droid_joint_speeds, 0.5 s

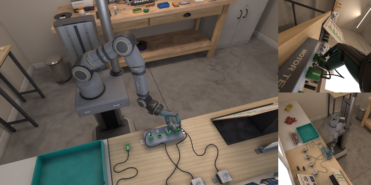R joints -73 52 -13 119 21 -62 -56, 379 384 64, 88 6 -47, 3 98 18, 6, tips 12 28 104, 13 55 105, 5 38 52. Torso joints 587. Base. Camera 742 150 783, -67 12 -73, 24 97 -7

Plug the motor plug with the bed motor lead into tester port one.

[0.00, 0.02, 0.00, -0.01, 0.01, 0.01, -0.01, 1.00, 0.000, 0.000, 0.000, 0.000, 0.000, 0.000, 0.000, 0.000, 0.000, 0.000, 0.000, 0.000, 0.000]
